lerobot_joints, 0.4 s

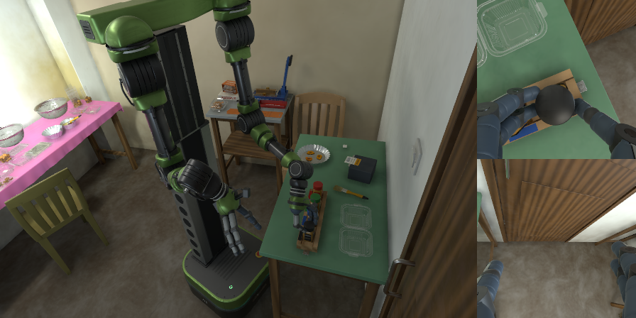R joints 20 0 129 37 -112 51, 524 -300 389, 69 -13 -72, 27 -87 41, 126, tips 0 -75 146, 12 74 147, -12 74 147. L joints -18 3 81 37 -62 81, 531 37 108, 38 2 -93, -12 -99 -7, 37, tips 0 27 145, 12 -27 147, -12 -27 146. Torso joints 804. Base. Camera 919 -687 1091, -57 56 -61, 76 64 -11
{"right_j1.pos": 20.0, "right_j2.pos": 0.2, "right_j3.pos": 129.1, "right_j4.pos": 36.9, "right_j5.pos": -112.4, "right_j6.pos": 51.4, "right_grip.pos": 100, "right_thumb_x.pos": 0.0, "right_thumb_y.pos": -74.8, "right_thumb_z.pos": 145.6, "right_index_x.pos": 11.5, "right_index_y.pos": 73.7, "right_index_z.pos": 146.7, "right_middle_x.pos": -11.5, "right_middle_y.pos": 73.7, "right_middle_z.pos": 146.7, "left_j1.pos": -17.6, "left_j2.pos": 2.7, "left_j3.pos": 81.4, "left_j4.pos": 36.5, "left_j5.pos": -62.2, "left_j6.pos": 80.7, "left_grip.pos": 29, "left_thumb_x.pos": 0.0, "left_thumb_y.pos": 26.9, "left_thumb_z.pos": 145.0, "left_index_x.pos": 11.5, "left_index_y.pos": -27.5, "left_index_z.pos": 146.6, "left_middle_x.pos": -11.5, "left_middle_y.pos": -26.7, "left_middle_z.pos": 146.2, "t1.pos": 804.2, "forward.pos": 0.0, "left.pos": 0.0, "turn_left.pos": 0.0}

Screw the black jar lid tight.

{"right_j1.pos": 19.9, "right_j2.pos": 0.3, "right_j3.pos": 129.0, "right_j4.pos": 36.9, "right_j5.pos": -112.4, "right_j6.pos": 51.3, "right_grip.pos": 100, "right_thumb_x.pos": 0.0, "right_thumb_y.pos": -74.8, "right_thumb_z.pos": 145.6, "right_index_x.pos": 11.5, "right_index_y.pos": 73.6, "right_index_z.pos": 146.8, "right_middle_x.pos": -11.5, "right_middle_y.pos": 73.6, "right_middle_z.pos": 146.8, "left_j1.pos": -10.0, "left_j2.pos": 16.2, "left_j3.pos": 63.8, "left_j4.pos": 36.6, "left_j5.pos": -100.1, "left_j6.pos": 27.7, "left_grip.pos": 17, "left_thumb_x.pos": 0.0, "left_thumb_y.pos": 16.1, "left_thumb_z.pos": 142.1, "left_index_x.pos": 11.5, "left_index_y.pos": -18.8, "left_index_z.pos": 144.9, "left_middle_x.pos": -11.5, "left_middle_y.pos": -19.7, "left_middle_z.pos": 144.7, "t1.pos": 804.1, "forward.pos": -0.1, "left.pos": 0.1, "turn_left.pos": 0.0}
